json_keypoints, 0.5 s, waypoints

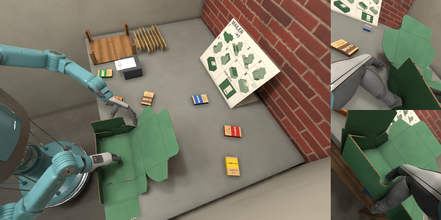R 523 -134 800, -3 -9 -100, 94 32 -6, 88, tips 15 -3 125, 21 100 125, 4 100 125. L 601 53 837, 3 -88 -47, -94 -19 30, 96, tips 16 8 122, 21 -106 124, 4 -106 126. Base. Camera 730 -331 1617, 10 49 -87, 99 -11 5
{"right": {"points": [527.0, -123.3, 919.6, 471.9, -151.1, 803.3, 574.2, -115.9, 796.9], "thumb": [15.5, -3.4, 124.7], "index": [20.8, 100.0, 125.1], "middle": [3.9, 100.0, 125.4]}, "left": {"points": [596.9, 158.5, 893.9, 546.4, 41.7, 854.4, 654.9, 64.0, 819.9], "thumb": [16.3, 8.0, 122.5], "index": [21.5, -105.7, 124.2], "middle": [4.2, -106.1, 125.6]}, "base": [0.0, 0.0, 0.000]}

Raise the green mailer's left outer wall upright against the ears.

{"right": {"points": [529.4, -123.9, 909.1, 470.3, -152.5, 795.6, 569.6, -118.0, 784.4], "thumb": [15.2, -2.0, 124.4], "index": [20.7, 100.2, 125.0], "middle": [4.3, 95.7, 127.1]}, "left": {"points": [631.4, 141.8, 877.7, 559.0, 33.7, 848.4, 667.2, 35.0, 806.5], "thumb": [17.3, 7.1, 123.1], "index": [21.4, -105.8, 124.5], "middle": [4.2, -106.3, 125.6]}, "base": [0.1, 0.1, 0.000]}
